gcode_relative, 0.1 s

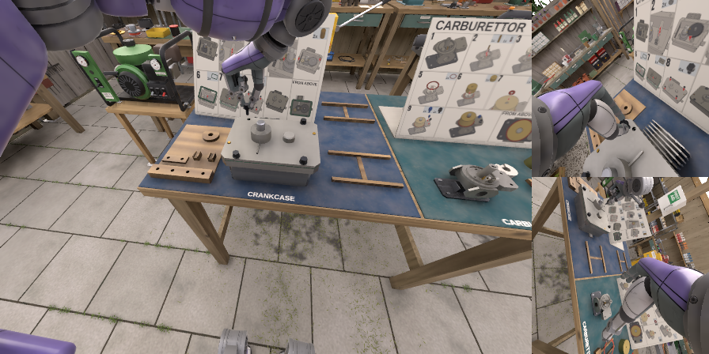R 348 -386 243, 27 -32 -91, 76 64 0, 96, tips 15 -12 123, 21 106 124, 4 106 125, -13 107 122. L 593 113 137, 2 5 -100, -27 -96 -6, 2, tips 15 -33 124, 16 -56 126, 6 -45 62, -10 -43 56. Base. Camera 184 10 360, 63 8 -77, 13 -99 0

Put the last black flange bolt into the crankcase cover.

T2 G91 G1 X0.7 Y0.2 Z-3.9 A0.0 B0.0 C0.0 S0.0
